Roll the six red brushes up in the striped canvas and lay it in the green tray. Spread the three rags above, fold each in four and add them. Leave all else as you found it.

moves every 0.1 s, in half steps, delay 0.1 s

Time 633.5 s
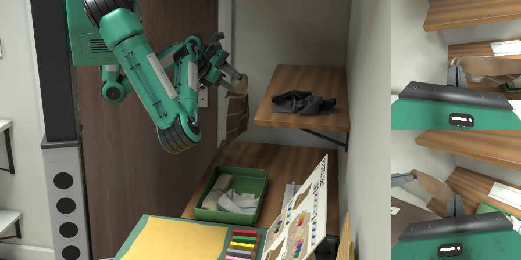C520 R530630695573560532539500408002e483630591 L541633740580558484463527411003e416645756

R531514485504508486500 L532508491495504487500
R535516485505510485500 L536510491494504485500
R535516485504510484500 L536510491494504485500
R535514485506510483500 L536510491494504485500e512500500
R535514485506510483500 L536510491494504485500e514500501
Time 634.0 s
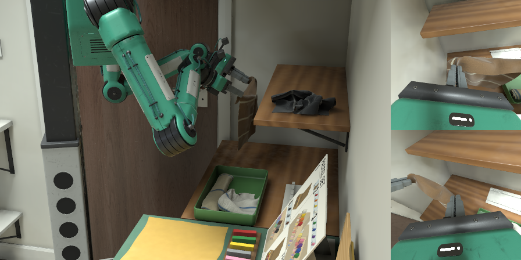C520 R539634691582549528532499405002e480631587 L550636738585547478463526411003e418645757

R535514485504510484500 L536510491494504485500e516500504
R535512485505510485500e500500496 L536510491494504485500e518500511
R536512486504510486500e503498498 L536508491495504487500e524498509
R537510488503508489500 L538508490496504489500e527498507
R537510488501508490500 L538508490497502490500
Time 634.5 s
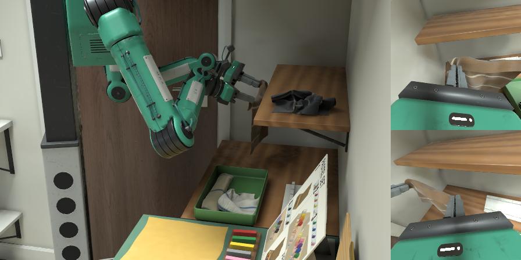C520 R549638688590537522523500403002e480631586 L560639736590535473463526411003e423645759

R536508486502506492500 L536508491498502492500
R537508488502506492500 L535506489496502493500
R539506487502506492500 L538506490497502490500
R537506488501508490500 L538506490497502490500
R535506489501506490500 L536506491498502492500
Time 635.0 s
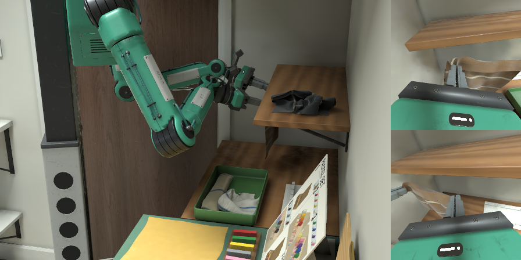C520 R560641685594529517518500402002e480631587 L571642733592527470463527411003e431644761

R528506493500506493500 L529504490497502495500
R519504494501504495500e510496506 L519502494498502497500
R509500495 L509500495
hold
R497498499
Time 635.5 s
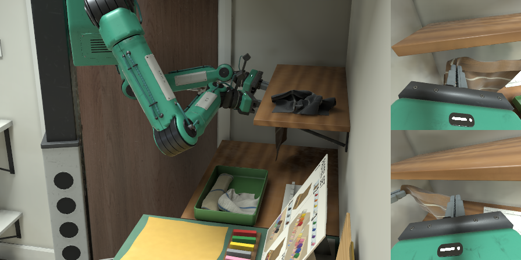C520 R566642683596524514514500401002e482630588 L577643732592523469463526411003e436643762

hold
hold
L498498501
hold
hold
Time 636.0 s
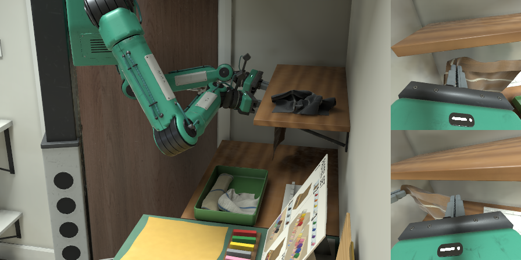C520 R566642683596524514514500401002e482631588 L577643732592524469463526411003e436643762

hold
hold
hold
hold
hold
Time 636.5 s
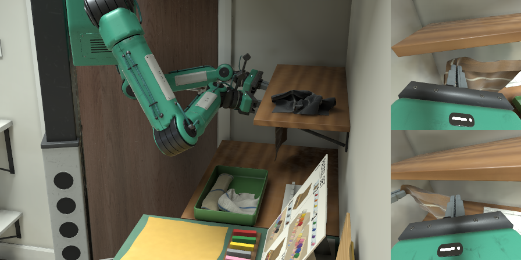C520 R565642683596524514514500401002e482631588 L577643732592524469463526411003e436643762

hold
hold
hold
hold
hold
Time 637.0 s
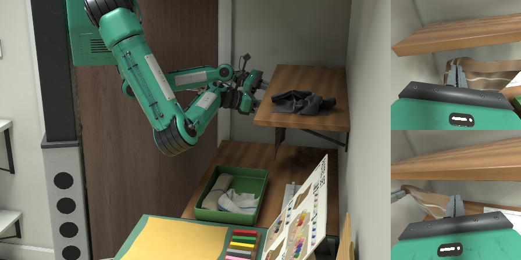C520 R566642683596524514514500401002e482631588 L577643732592524469463526411003e436643762

hold
hold
hold
hold
hold
R496508500499500503500 L496508500501500502500
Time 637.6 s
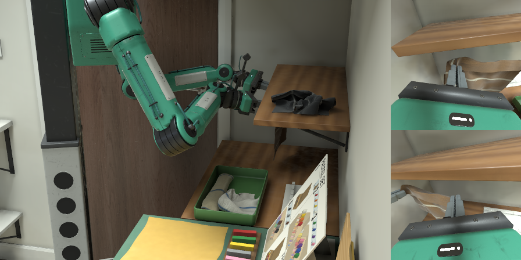C520 R565642683596524514514500401002e482631588 L577643732592524469463526411003e436643762

R494518501500500507500 L493518500503498505500
R489528501500500512500 L489530501503496510500
R485536502499500514500 L486536503504496511500
R480540505497500515500 L481538504505496513500e490508474
R476538507497498515500 L478538506506496515500e488508470
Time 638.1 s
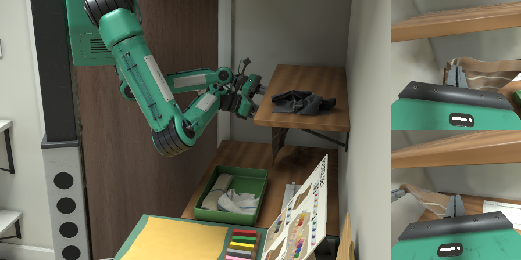C520 R563650684593534513514500401002e480632589 L574651732590532472463526411003e433644758

R473536506496496516500 L473538506504494516500
R472536507497494518500 L473536506504494516500
R472536507498494517500e502498499 L472534507506496515500
R472534507497496515500 L472534507504496516500
R472534507497496515500 L472536507504496516500
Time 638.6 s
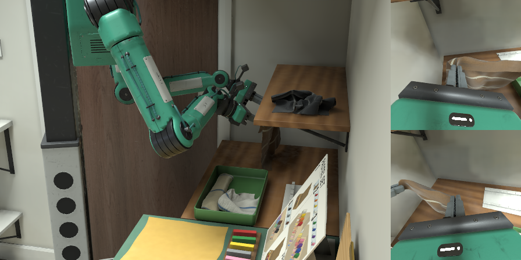C520 R556660686586548516518500402002e479632589 L568661734586546477463525411003e428645753

R470534508496494516500 L472536507504496516500
R470534508497494518500 L470534508504496516500
R470534508498496517500 L472532507506496515500
R470534508497496515500 L472534507506496515500
R468534509497494515500e502500503 L469534506504496516500
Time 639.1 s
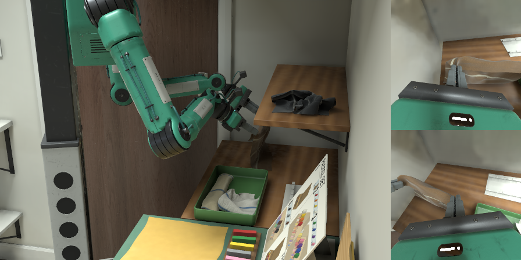C520 R549670688577561518523500403002e477634590 L560671736579559482462524410003e425646750

R470534508496494516500 L469534506503496517500
R470534508496494516500 L472532507503496517500
R470534508496494516500 L470534508503496517500
R470532508495494515500 L470534508502496515500
R467532507495492515500 L469534506502496515500
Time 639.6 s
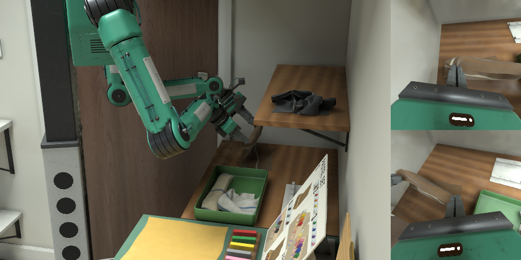C520 R541679690567572519528500404002e477634591 L553680738570570486462520410003e422646748

R467532507495492515500 L469532506503498517500e495500491
R469532506496492516500 L470532508503498517500e497500490
R470532508496494516500 L470532508503496517500
R468532509496492516500 L470534508503496517500
R468532509495492515500e509500508 L470532508503498517500
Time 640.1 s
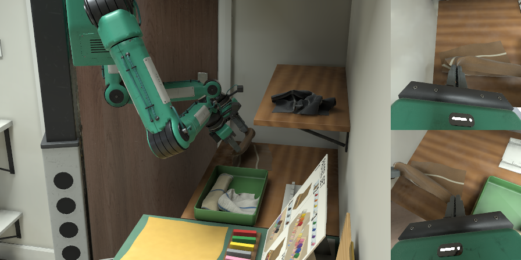C520 R533688692554582520535500406002e476635593 L545689740559580490462516409003e420646746

R470534508495492515500 L470534508500498516500
R470532508495492515500 L470534508500498516500
R470534508495492515500 L470534508498498517500
R470534508494492513500 L471532505498498517500
R470532508494490513500 L472532504498498517500
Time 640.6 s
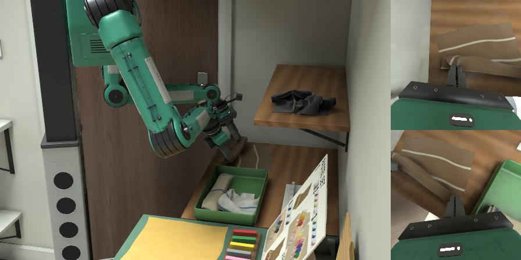C520 R526698695542589519542500409002e477635596 L537698742546588490461510408003e420646747

R472532507495490515500 L473532506498498517500
R477526504495494512500 L478526506496500514500
R483518503497496506500 L484518504499500510500
R489508501498496504500 L490508503
L496502500
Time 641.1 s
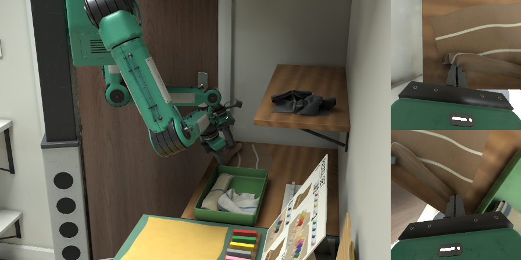C520 R520704696533593518547500412002e477636598 L533705743536593489461504408003e420646748

R499498498500500500500
L499498498
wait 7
R497500499500500500520
hold
hold
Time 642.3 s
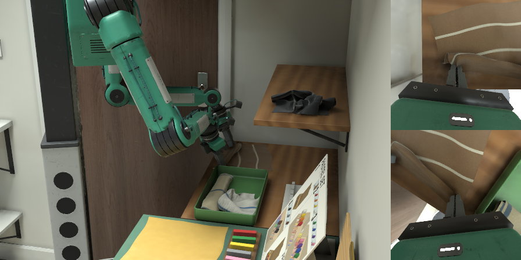C520 R520704696533593518547500412020e477636598 L533705743536593489461505408003e420646748

hold
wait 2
R502482499500498500500
R504466500502496499500e516490491
R505460501501496497500e517488490
R505464501501496497500
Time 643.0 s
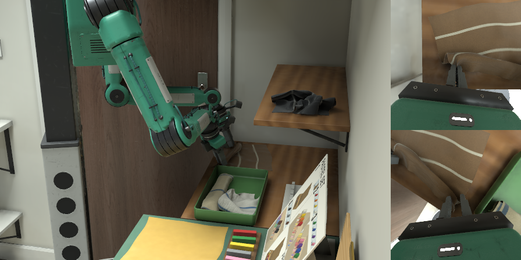C520 R521700696533593519549500413022e480634597 L533705743536593489461505408003e420646748

R501476502
R500490500
hold
hold
hold
R512496505502496499494
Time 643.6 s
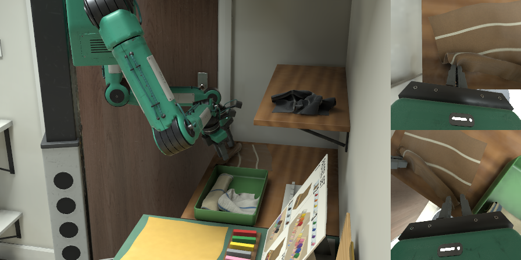C520 R522696696534592519550500413022e480634596 L533705743536593489461505408003e420646748

R529492514502492496500
R549486521504486495494
R561484525503484494500
R569484528505482493496
R567484529506482494500e547474517
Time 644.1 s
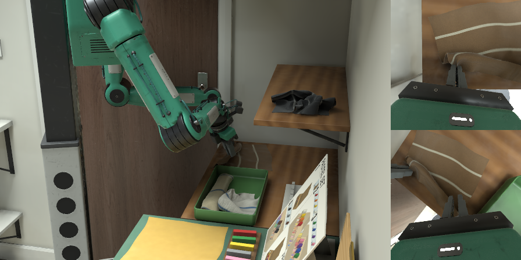C520 R533693701535590525558500419004e488630599 L533705743536593489461505408003e420646748

R569482528506482494500
R567482529505482493500
R562488531505482493500
R556494537506484494500
R544506544506486494500
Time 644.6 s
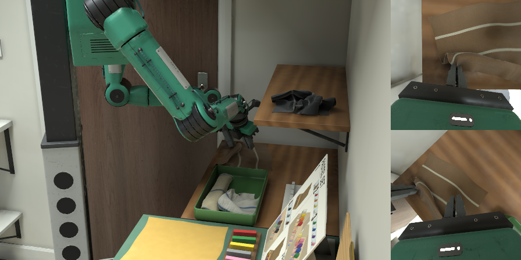C520 R551690709535587535571500430004e498624606 L533705743536593489461505408003e420646748

R534516552506486494500
R528522553504486495500
R528522553504488495500
R528522553504488495500 L497498499498500501500
R527522551505488497500
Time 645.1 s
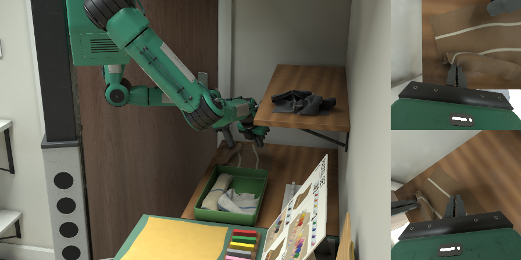C520 R560696723533584543579500439004e502622622 L533705743536593489461504408003e420646748

R521520541505492497500
R517518530502494496500
R509518516 L499498498
R504516507
R499516503
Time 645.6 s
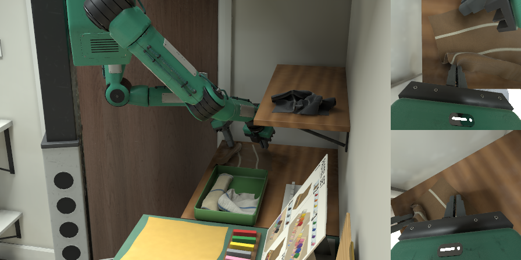C520 R565701732532582547583500444004e503620633 L533705743536593489461504408003e420646748

R499516503
R499512503
R499508503
hold
hold
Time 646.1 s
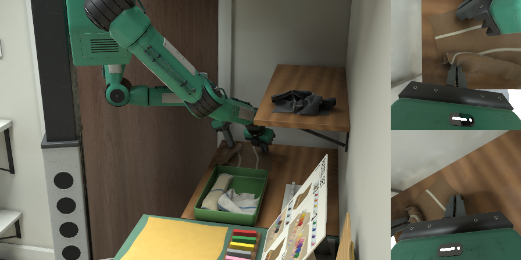C520 R566705733532582547583500444004e502620637 L533705743536593489461504408003e420646748

hold
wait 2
R501500495
R507500492502502499500
R513500490502504499500
R516500488502504499500
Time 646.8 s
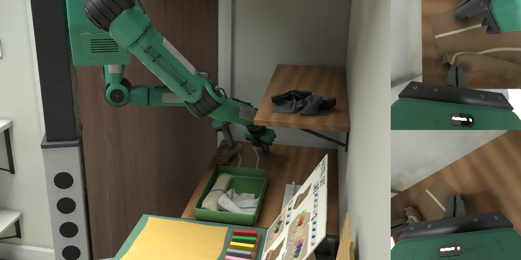C520 R567705732533582548582500443004e502620637 L533705743536593489461504408003e420646748

R520500486502504499500e511490503
R522500485502506499500
R523500484502506499500
R522500485502506499500
R521500484502506499500
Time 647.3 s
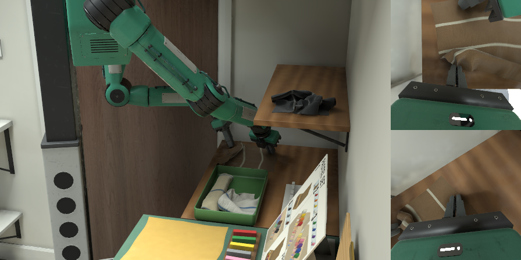C520 R573705729536580548580500439004e504618637 L533705743536593489461504408003e420646748

R521500484502506496500
R521500484502506496500
R518500483502506499500
R520500482502506499500
R520500482501506497500
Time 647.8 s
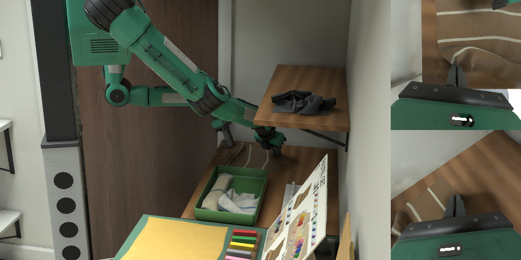C520 R578705726539579547576501436004e504618636 L533705743536593489461504408003e420646748

R514500485501506497500
R511500487502506499500
hold
hold
hold
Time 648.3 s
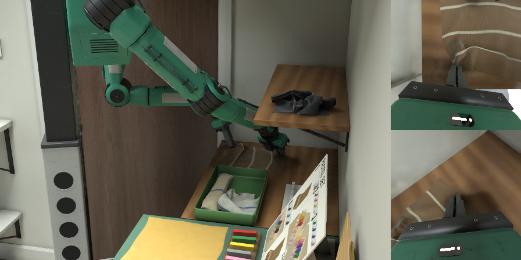C520 R581705724542578547574500433004e504618636 L533705743536593489461504408003e420646748

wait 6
L499498498500500500523
hold
hold
hold
hold
hold
R495490496 L497486499
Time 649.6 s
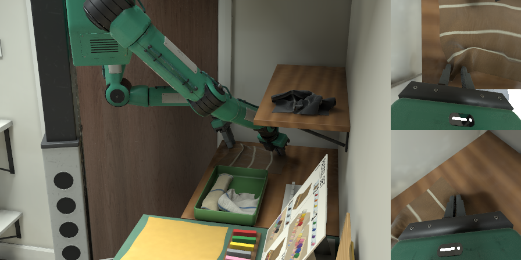C520 R581705724542578547574500433004e504618636 L533705743536593489461504408026e420646748

R493480495498498501500 L496472500
R486466492 L497456499502502499500
R479458487498496501500 L498450497502504499500
R471462477492494502500 L500460496507512500500
R467470475488492502500 L502474496513520502500
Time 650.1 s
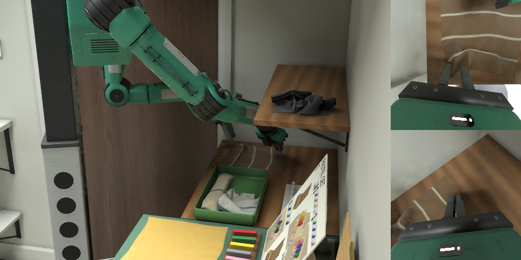C520 R577698721540580545576499435004e505619625 L533695743536593489458506410026e420646750

R460476470485490502500 L506482499516524504500
R456478468485490502500 L506484499516524504500
R454480464483490503500 L505484497516522504500
R454478464483488503500e511488459 L506480494516522504500
R456478463483488503500e511486459 L507480496516524504500
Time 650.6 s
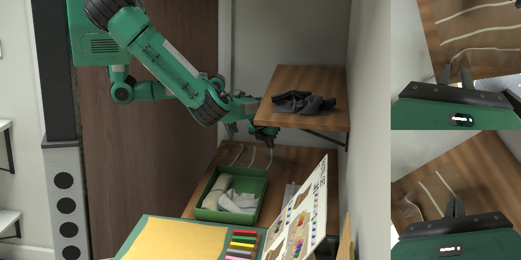C520 R566692712534587537582492443004e506618612 L534691742530595496439516422026e426645756

R456478463485490502500e507488464 L508480498515524503500
R454480464483490503500e505490465 L510482497515524503500
R455478466483490503500e505488469 L509482495516522504500
R454478464483490503500e506488471 L510482497516522504500
R457480465485490502500 L510480497515522503500
